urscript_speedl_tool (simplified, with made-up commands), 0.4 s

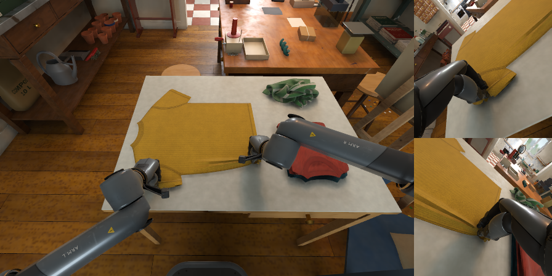R 165 596 364, -1 100 0, 1 0 100, 0, tips 15 39 125, 24 53 126, 6 53 125, -13 48 121. L -169 597 273, 0 100 0, -1 0 -100, 0, tips 16 -39 124, 24 -51 125, 6 -52 125, -13 -48 121. Base. Head 0 52. Camera 1354, 0 80 60, 100 0 0

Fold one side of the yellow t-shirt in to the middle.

right: speedl(in_tool([0.000, 0.001, -0.003, 0.00, 0.00, 0.00]), a=5)
right: rq_move(255)
right: set_thumb([0.000, 0.000, 0.000])
right: set_index([0.000, 0.000, 0.000])
right: set_middle([0.000, 0.000, 0.000])
right: set_ring([0.000, 0.000, 0.000])
left: speedl(in_tool([0.000, -0.005, -0.017, 0.00, 0.00, 0.00]), a=5)
left: rq_move(255)
left: set_thumb([0.000, 0.000, 0.000])
left: set_index([0.000, 0.000, 0.000])
left: set_middle([0.000, 0.000, 0.000])
left: set_ring([0.000, 0.000, 0.000])
set_base([0.000, 0.000, 0.000])
set_head([0.00, 0.00])
